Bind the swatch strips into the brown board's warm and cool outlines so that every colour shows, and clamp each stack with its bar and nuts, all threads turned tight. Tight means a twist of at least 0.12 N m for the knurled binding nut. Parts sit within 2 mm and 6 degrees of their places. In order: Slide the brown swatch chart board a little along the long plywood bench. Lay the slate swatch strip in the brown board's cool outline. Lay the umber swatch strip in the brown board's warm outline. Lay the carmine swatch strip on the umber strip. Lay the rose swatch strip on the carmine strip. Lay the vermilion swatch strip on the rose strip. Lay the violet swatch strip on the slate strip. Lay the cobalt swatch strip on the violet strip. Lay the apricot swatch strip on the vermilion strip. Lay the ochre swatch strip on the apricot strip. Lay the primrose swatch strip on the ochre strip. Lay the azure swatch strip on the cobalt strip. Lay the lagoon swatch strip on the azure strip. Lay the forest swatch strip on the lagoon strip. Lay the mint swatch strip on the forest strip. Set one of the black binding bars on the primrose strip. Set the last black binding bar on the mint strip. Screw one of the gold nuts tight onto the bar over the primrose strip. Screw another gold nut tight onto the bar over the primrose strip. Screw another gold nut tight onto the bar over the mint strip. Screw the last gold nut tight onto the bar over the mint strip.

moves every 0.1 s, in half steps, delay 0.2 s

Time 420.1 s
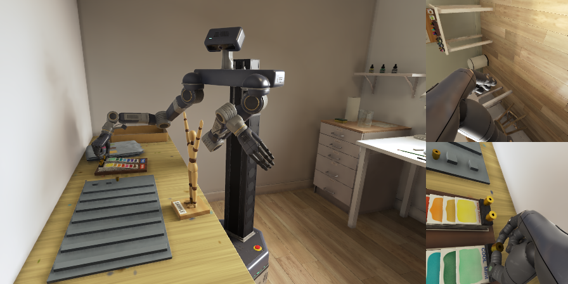C516 R348622583500600499466500406001t517536606i518561608m506543568r490540561l479539555e419579648 L549588497569565531485471594096t515512623i521394624m504394625r487393622l472396602e499589565

R504500498502586501500t502507495i502490494m500500497r500501497l500501498
R504498498499592502500t502507496i502491495m500500497l500501498e528530498
R507498497500594500500t501506497i500492496m500501498
R505498496500598500500i500493496m500501498r500501499l500501499
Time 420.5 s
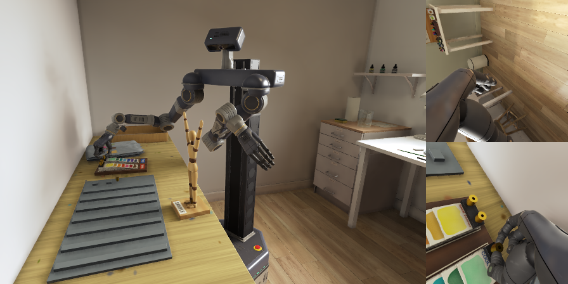C516 R348622583501600500416501446002t517535605i519561607m506544564r490541557l478540552e425585649 L549588497569565531485471595096t515512623i521394624m504394625r487393622l472396602e499589565

R505498496502602501500m500501499l500501499e489522446
R504498498502606501500t502506498i501494497r499501499
R502496497502606501500r499501499e460500425
R502496497502606501500
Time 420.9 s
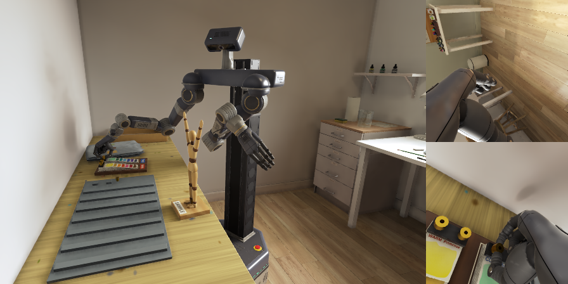C516 R348622583501600500401501510003t517535605i518560607m506545563r490542557l478541551e424590639 L549588497569565531485471594096t515512623i521394624m504394625r487393622l472396602e499589565

R502496497502596501500t502504498i501496498
R502496497502556501500t500501499i500499499
R501496498502506501500t500499500i500501500e490490493
R500498500501452498500t500497501i500502500e513502541
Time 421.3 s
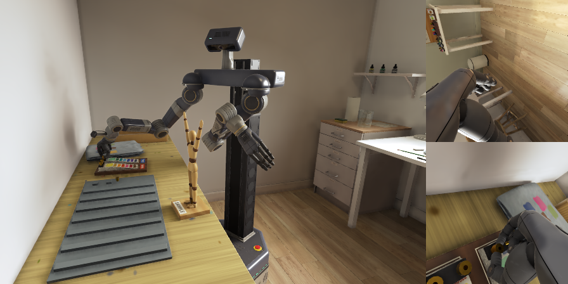C516 R349622582500600500426500567003t517534605i518560608m506545563r490542556l478542551e417588624 L549588496569565531485471594096t515512623i521394624m504394625r487393622l472396602e499589565

R500498503501414498500i500502500
R502498504500398500500t500498500e540510578
R502498501498396499500
R502498501498396499500i500501500m500499503r501498502l500499502
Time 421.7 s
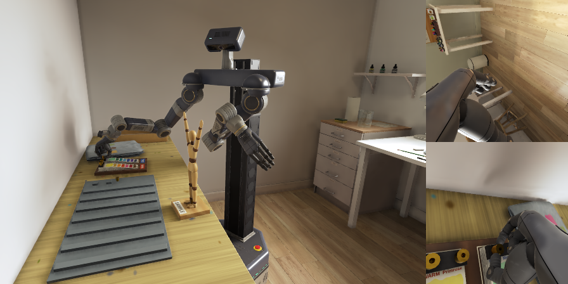C516 R348622582500600500402500520007t517531606i518563608m506545563r490542556l478542551e423590637 L549588497569565531485471594096t515512623i521394624m504394625r487393622l472396602e499589565

R500498500500396500500t501499500m500499507r500499504l500499503e511476557
R500498500500400500500m500498507
R500498500498402499500t501503500i500497500m500500509r500499508l501498507
R499498502497404500500t501505499i501495498m500500505r500499506
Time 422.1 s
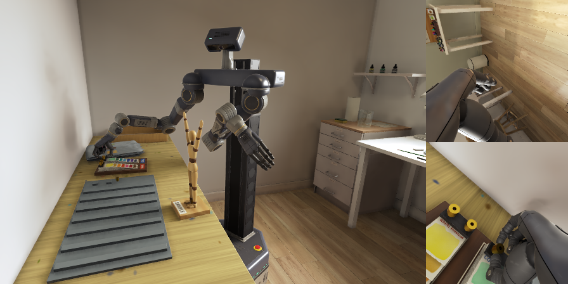C516 R348622582501600501416501446008t517531606i518564608m506543569r490541559l478541554e425585649 L549588497569565531485471594096t515512623i521394624m504394625r487393622l472396602e499589565

R500498500497408500500t500502500i500498500m500501504r500499505l501499505
R501496498498462499500t500504498i501495497m500501500r500500501l500500501
R503496500498538499500t501511495i502488494m500500497r500501498l500501498e522528493
R506498502500582500500t502518490i503483489r500500497l501500497
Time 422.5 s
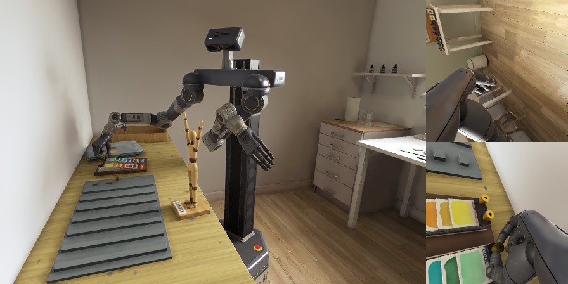C516 R347622582500600501456501410004t518533606i518561607m506544574r490540565l479539559e420579649 L549588496569565531485471594096t515512623i521394624m504394625r487393622l472396602e499589565

R507496500500594500500t502516491i503485491m500500497r500500497l501501497
R506498499500598500500t502514492i503484492m500500497r500500497l501501498
R505498496502602501500t502513493i501485493m500500497r500500497l501501498
R504496498502606501500t502512493i503487493m500500497l500500498
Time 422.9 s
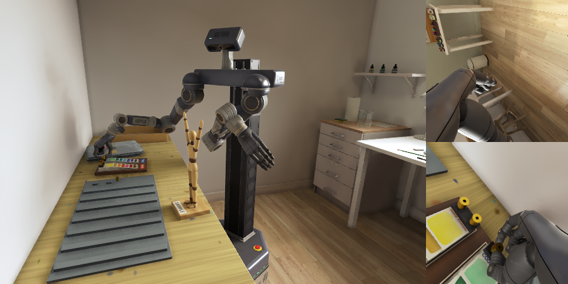C516 R348622582501600500410501456002t517535606i518561607m506544570r490540562l479540556e427588646 L549588497569565531485471594096t515512623i521394624m504394625r487393622l472396602e499589565

R504498498500606500500t501510494i502489494m500500497r500500497l500500498e472508436
R502498497500606500500t501508495i502491495m500500497l500500498
R502498497502606501500t501506496i500493496m500500497r500501497l500501498e450482418
R502496497502590501500t501504498i501496498m500500499r500500499l500500499
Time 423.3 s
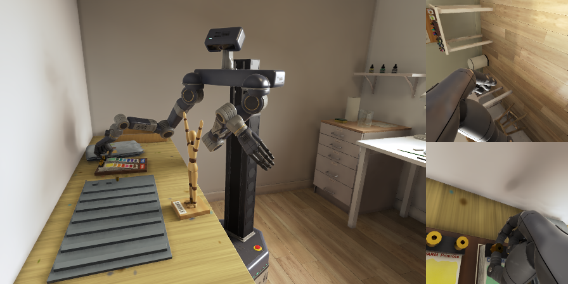C516 R349622582501600499409501542002t517534606i518560608m507544566r490540559l479540553e422591633 L549588497569565531485471595096t515512623i521394624m504394625r487393622l472396602e499589565

R502496497502548501500t501501500i501500500m500500501r500500501l500500501
R501496498503496500500t500499500i500502500m500500502
R502498501501442498500t501498500i500503500
R500498503500408497500t501498500i500503500e537514573
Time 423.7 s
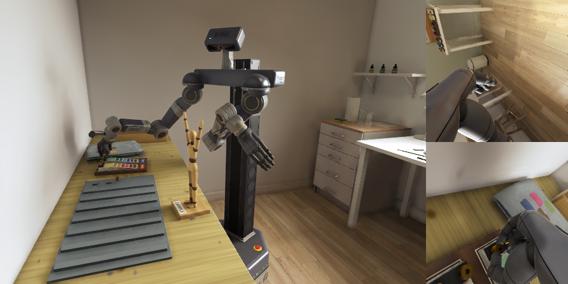C516 R349622582500600500423500564004t517533606i519561608m506544566r490540559l478540553e418589624 L549588496569565531485471594096t515512623i521394624m504394625r487393622l472396602e499589565

R500498503500398500500i500502500
R502498501500396500500t500499500e533500570
R503498500498396499500
R500498500498396499500m500500503r500500502l501499502
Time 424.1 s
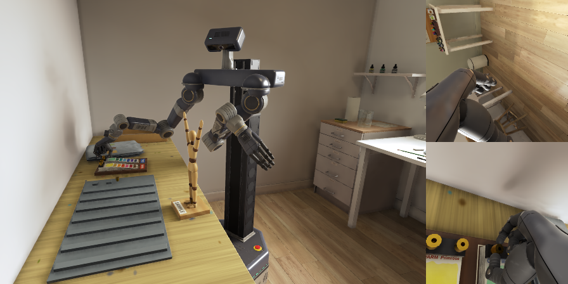C516 R348622582501600501400501497007t518531606i518564608m506544567r490540559l478540554e426591639 L549588497569565531485471594096t515512623i521394624m504394625r487393622l472396602e499589565

R499498502500400500500t500499500m500500505l501498503e489464544
R499498502499404502500t500503500i500496500m500500507r500500506l500499505
R500498500498404499500t500506498i500494497m500500504r500500504l500500503
R500496500498410499500t500503500i500497500m500500503r500500504l500500503
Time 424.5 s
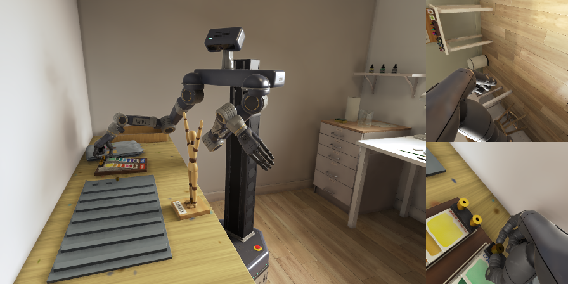C516 R348622582500600501430501429007t518531606i518563608m506543571r490540562l479539557e425584649 L549588497569565531485471594096t515512623i521394624m504394625r487393622l472396602e499589565

R501496498497440500500t501505497i501493496m499500500r500500501l501500500
Rt501511494i502487493m500500497r500500498l500501498
R504496501498496499500t501515491i503484490l501500497
Rt501514493i503486492m500500497r500500497l501500497
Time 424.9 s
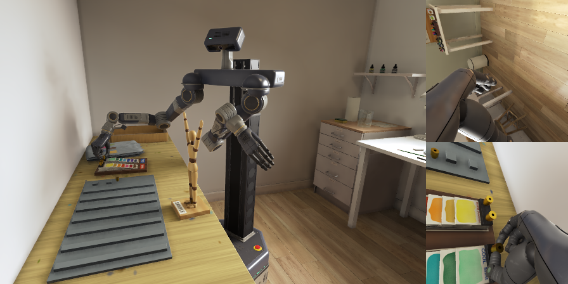C516 R347622582500600500467500406002t518535605i518561607m506543572r490540564l479539558e419579647 L549588496569565531485471594096t515512623i521394624m504394625r487393622l472396602e499589565

Rm500500497r500500497l501501498
Rt502511494i501487493m500500497r500500497l500500498
R506496499500504500500t501509495i499489494m500500497r500500497l500500498
R506498499501536498500t502508496i499490495m500500497r500500497l500500498
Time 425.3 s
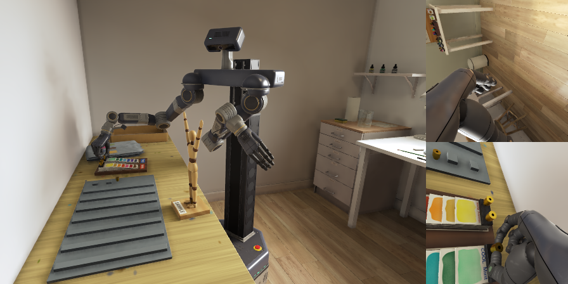C516 R347622582500600500467500406001t517536606i521560608m506543568r490540561l479540555e419579647 L549588497569565531485471594096t515512623i521394624m504394625r487393622l472396602e499589565

R506500499503574500500t502506497i499492496m500500497l500501498e533522516
R504498501502590501500t502506497i501493496m500500497r500501498l500501498
R506498499500592500500t501505498i500494497l500501498
R504498498500596500500m500501498r499501498
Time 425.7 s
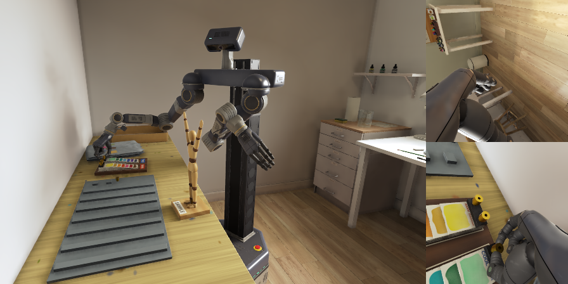C516 R348622582500600501429501429002t518535606i519560608m506544565r491540558l479540553e424584649 L549588497569565531485471594096t515512623i521394624m504394625r487393622l472396602e499589565

R504498498502600501500t501504498r499501499l500501499
R504498498502604501500i501495498e486520444
R504498498502606501500r500502499
R502498497502606501500m500501500e458496424
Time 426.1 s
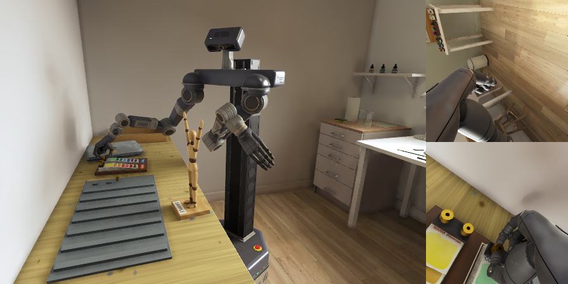C516 R348622582501600500400501506003t517534606i518560608m506544563r490541557l478541551e425590641 L549588497569565531485471594096t515512623i521394624m504394625r487393622l472396602e499589565

R502498497502606501500i501496498
R502498497502586501500t501503499i500498499
R502496497502542501500t500501500i499500500m500499500r500499500
R501496498502490501500t501499500i500502500m500499500e497496508
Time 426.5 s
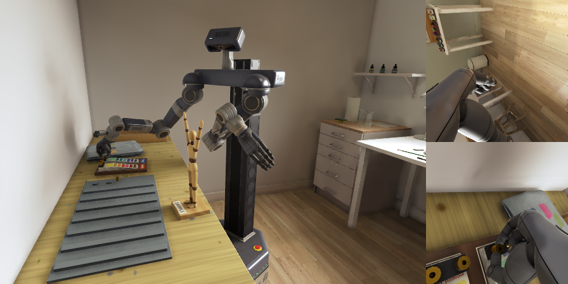C516 R349622582500600499423501564004t517534606i518560608m506545563r490543556l478542551e417589625 L549588496569565531485471594096t515512623i521394624m504394625r487393622l472396602e499589565

R500498500501438498500t500497500i500503500
R500498503501406498500e537510573
R502498504500398500500
R502498501500396500500t500499500e533498570
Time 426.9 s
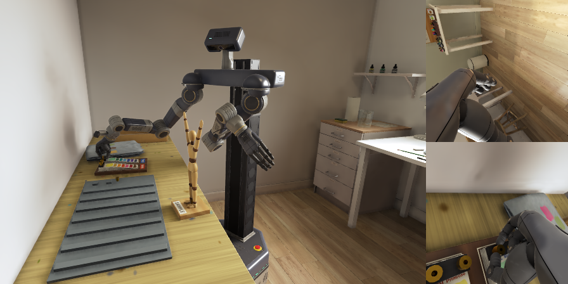C516 R348622582501600500405501533007t517532606i518563608m506544563r490542556l478542551e421590633 L549588497569565531485471594096t515512623i521394624m504394625r487393622l472396602e499589565

R501500498500394500500
R500498500498396499500m500499505r500498503l500499504
R499498502498402499500m500500506r500499506l500499503
R499498502497404500500t500503501i500498500m500499511r500499509l501498508e476460527
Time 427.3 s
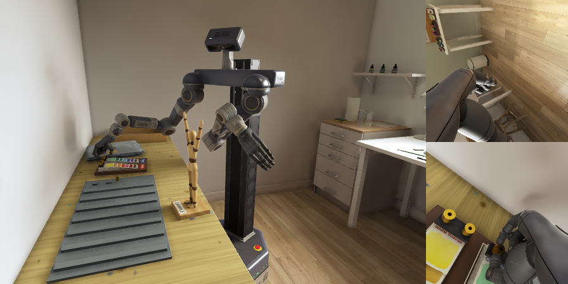C516 R348622582501600501410501456008t517531606i518563608m506544564r490541557l478541552e426587646 L549588497569565531485471594096t515512623i521394624m504394625r487393622l472396602e499589565

R500498500497406500500t501507498i501493497m500500506r500500506l501499505
R500496500498418499500t500503501i500496500m500500505r500500504l501499505
R501496498498484499500t501507497i501492496m500501500r499500500l500500501
R503496500499556502500t501513493i502487492m500500497r500500497l500500497e532536496
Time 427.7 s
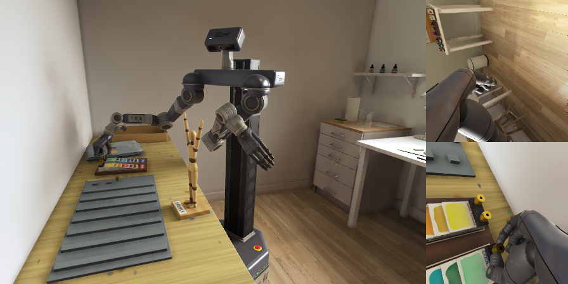C516 R348622582501600501457501410003t518534606i518561607m506543573r490540565l479539559e420579649 L549588497569565531485471594096t515512623i521394624m504394625r487393622l472396602e499589565

R506496502499590502500t502515491i503487491l501500497
R504494501500596500500t502513493i503487493m500500497r500500497
R504494498502598501500t502511494i502489494m500500497r500500497l501501498
R505494496502602501500t502509495i500490495m500500497l500500498
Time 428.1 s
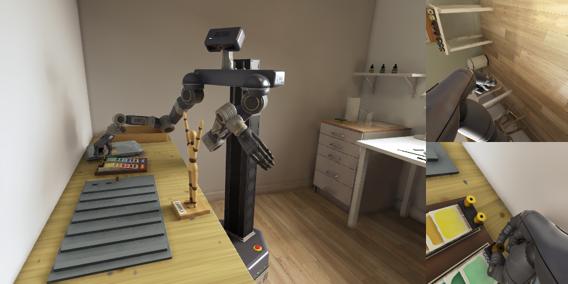C516 R348622582501600500412501453000t517536605i523559607m506544570r490540562l479539556e427587647 L549588497569565531485471594096t515512623i521394624m504394625r487393622l472396602e499589565

R505494496500606503500t503508496i497492496m500500497r500500497l500500498
R504494498500608503500t503506497i500493497m500500497r500501497l500500498e468504431
R501494498502608501500t502505498i500495498m500500497l500501498
R501496498502606501500t502503498i501497498m500500497
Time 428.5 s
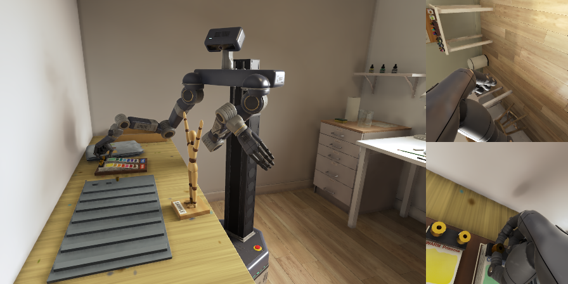C516 R349622582501600499402501519001t517535606i518559607m506544567r490540559l479540554e424592635 L549588496569565531485471594096t515512623i521394624m504394625r487393622l472396602e499589565

R502494497503578502500t501502499i501499499m500500499
Rt500501500i500501500m500500502r500499501l500499501
R500496500502478501500t500499500i500501500e502498518
R500496503500430500500t500497501i499502500
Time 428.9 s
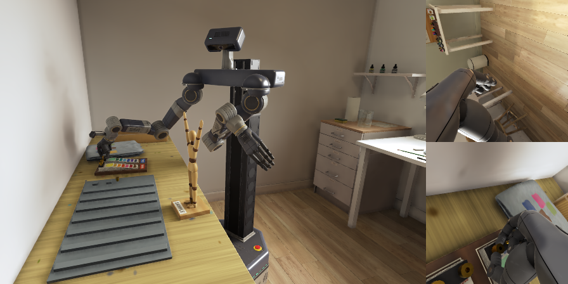C516 R349622582500600500426500567003t517534606i519560608m506544565r490541558l479540553e418590623 L549588496569565531485471594096t515512623i521394624m504394625r487393622l472396602e499589565

R502496504501404498500t500497501i499502500e538512574
R502498501500396500500t500498500
R500498500498396499500t500499499e530498568
R500498500498396499500i500501500m500500503r500500503l500500502
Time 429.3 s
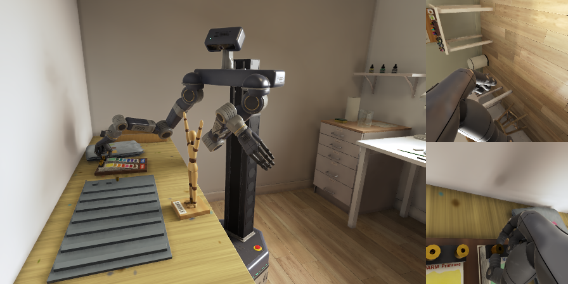C516 R348622582501600500400501500008t517531607i518563608m506544567r490540559l478540554e425592636 L549588497569565531485471594096t515512623i521394624m504394625r487393622l472396602e499589565

R500498500499398502500m500500505r500500504l500500503
R500498500499402502500m500500506r500499503l500500503
R499498502498404499500t501502500i501498499m500500505r500500505l501500504
R499496502498404499500t501509497i501491496m500500501r500501502l501500502
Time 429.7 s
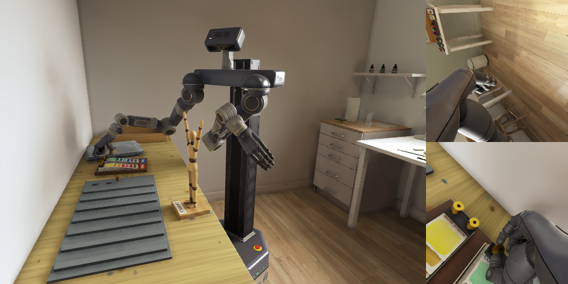C516 R348622582500600501427501432008t517531606i518564608m506543572r490539563l478539557e426587647 L549588497569565531485471594096t515512623i521394624m504394625r487393622l472396602e499589565

R500496500497416500500t501503500i500498499m500500502r500501503l501500502e456458493
R501496498497452500500t501509496i501491496m500500499r500501499l500500499
Rt502514493i503485492m500500497r500500497l500500497
Rt501516491i503484490
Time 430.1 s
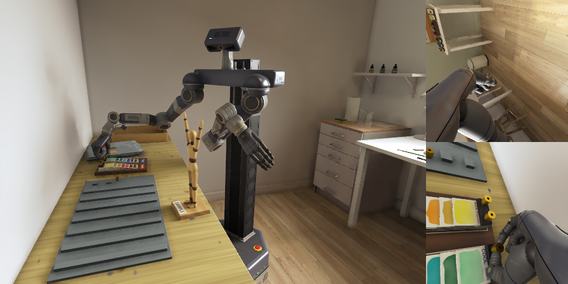C516 R347622582500600500467500406003t518534605i518561607m506543573r491540565l479539559e419579647 L549588496569565531485471594096t515512623i521394624m504394625r487393622l472396602e499589565

Rt502516491i504483490m500500497r500500497
R503498500500512500500t501513493i502485492m500500497r500500497l501501498
R504498501500548500500t502511494i501487493m500500497l501501498
R504500501502580501500t501510494i502489494m500500497r499500497l501501498
